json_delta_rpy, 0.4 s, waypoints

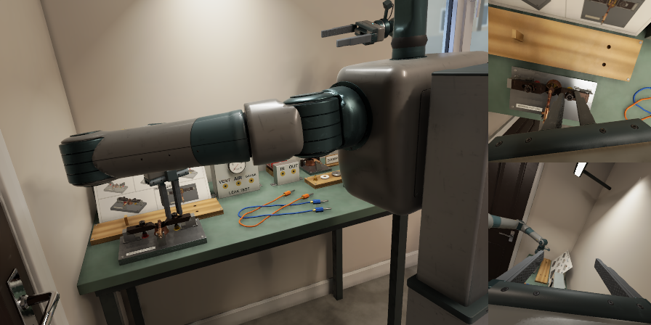R 549 -245 562, 34 94 -7, 91 -30 28, 128. L 557 423 81, 0 0 -100, 17 -99 0, 27. Base. Camera -408 618 546, 85 -41 -32, -46 -88 -10

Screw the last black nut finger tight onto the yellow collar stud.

{"right": {"position": {"x": 0.0, "y": -0.2, "z": 0.0}}, "left": {"position": {"x": 0.6, "y": 0.2, "z": 0.8}, "rotation": {"roll": -0.1, "pitch": 0.2, "yaw": 58.1}}, "base": {"forward": 0.1, "left": 0.0, "turn_left": 0.0}}
